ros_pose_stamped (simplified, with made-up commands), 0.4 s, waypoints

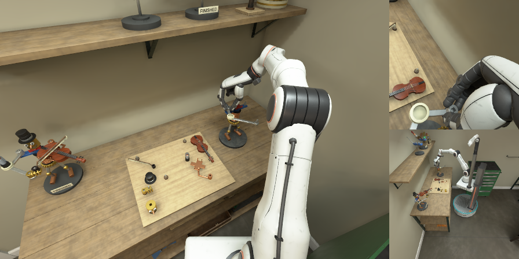R 737 -19 250, -8 0 -100, 50 87 -4, 9, tips 21 51 176, 34 78 177, 9 85 177, -15 61 79, -31 59 72. Base. Head 0 45. Camera 24 156 803, 71 0 -71, 0 -100 0
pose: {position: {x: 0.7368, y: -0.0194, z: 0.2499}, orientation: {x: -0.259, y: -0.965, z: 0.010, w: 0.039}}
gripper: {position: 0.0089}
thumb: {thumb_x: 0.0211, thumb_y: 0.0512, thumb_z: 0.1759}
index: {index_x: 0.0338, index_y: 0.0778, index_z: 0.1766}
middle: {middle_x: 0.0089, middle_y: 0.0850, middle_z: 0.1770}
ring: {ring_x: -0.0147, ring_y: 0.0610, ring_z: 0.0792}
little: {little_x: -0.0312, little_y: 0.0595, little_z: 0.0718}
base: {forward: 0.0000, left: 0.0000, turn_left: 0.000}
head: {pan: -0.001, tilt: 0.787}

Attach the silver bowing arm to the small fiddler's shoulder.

pose: {position: {x: 0.7371, y: -0.0194, z: 0.2421}, orientation: {x: -0.257, y: -0.965, z: 0.012, w: 0.039}}
gripper: {position: 0.0000}
thumb: {thumb_x: 0.0224, thumb_y: 0.0823, thumb_z: 0.1632}
index: {index_x: 0.0312, index_y: 0.0677, index_z: 0.1728}
middle: {middle_x: 0.0079, middle_y: 0.0680, middle_z: 0.1694}
ring: {ring_x: -0.0150, ring_y: 0.0615, ring_z: 0.0788}
little: {little_x: -0.0303, little_y: 0.0591, little_z: 0.0722}
